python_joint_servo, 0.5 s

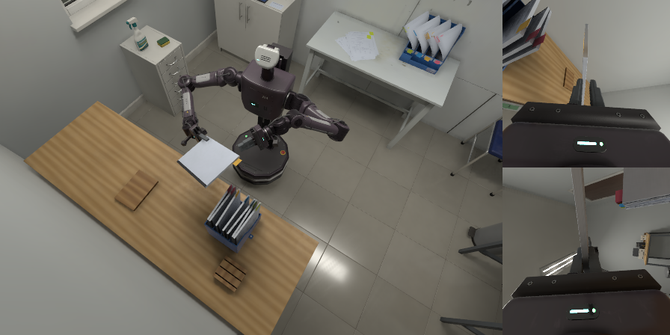R joints 58 64 -69 106 27 34 5, 553 -104 1112, 30 84 46, 6 46 -88, 9. L joints 118 63 -79 115 -46 -2 3, 566 104 1226, 77 -59 -25, -7 -47 88, 13. Torso joints 592. Base. Camera 1116 398 2256, -41 -18 -89, -46 89 3
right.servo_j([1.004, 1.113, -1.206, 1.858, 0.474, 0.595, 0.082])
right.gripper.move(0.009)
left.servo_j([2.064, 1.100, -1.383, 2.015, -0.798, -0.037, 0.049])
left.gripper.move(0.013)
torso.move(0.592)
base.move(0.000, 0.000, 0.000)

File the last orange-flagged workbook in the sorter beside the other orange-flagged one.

right.servo_j([0.992, 1.100, -1.204, 1.846, 0.501, 0.608, 0.076])
right.gripper.move(0.000)
left.servo_j([2.040, 1.064, -1.395, 1.970, -0.780, -0.044, 0.033])
left.gripper.move(0.027)
